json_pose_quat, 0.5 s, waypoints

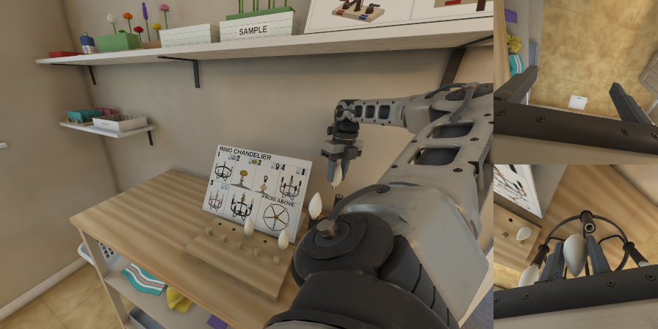R 93 -714 1092, 0 1 -100, -71 -71 -1, 33. L 398 66 1328, 0 0 -100, 0 100 0, 110. Base. Head -62 24. Camera 83 -82 1387, 43 -81 -41, -88 -47 0
{"right": {"position": [0.093, -0.714, 1.092], "rotation": [0.003, -0.924, 0.382, 0.001], "gripper": 0.033}, "left": {"position": [0.398, 0.066, 1.328], "rotation": [0.000, -0.001, 1.000, -0.001], "gripper": 0.110}, "base": [0.000, 0.000, 0.000], "head": [-1.083, 0.418]}

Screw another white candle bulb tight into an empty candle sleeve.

{"right": {"position": [0.071, -0.732, 1.079], "rotation": [0.000, -0.966, 0.260, 0.000], "gripper": 0.030}, "left": {"position": [0.398, 0.067, 1.327]}}
